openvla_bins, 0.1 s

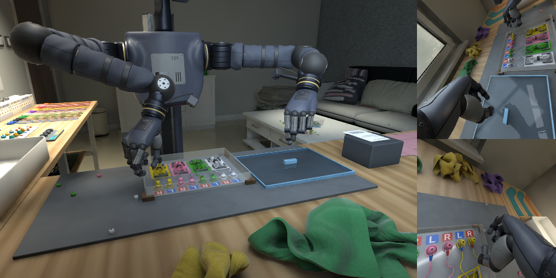R -148 83 633, 2 95 30, -39 28 -88, 14, tips 17 28 106, 17 71 109, 6 43 74, -10 40 66, -21 39 60. L 234 -2 713, 1 95 31, 54 -26 80, 7, tips 15 -31 125, 16 -63 126, 6 -43 74, -10 -40 66, -21 -39 59. Base. Camera 324, -2 -95 -30

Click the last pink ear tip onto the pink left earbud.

107 125 137 127 107 122 33 128 128 128 128 128 128 128 128 128 128 128 128 128 128 128 128 128 128 128 128 128 19 128 128 128 128 128 128 128 128 128 128 128 128 128 128 128 128 128 128
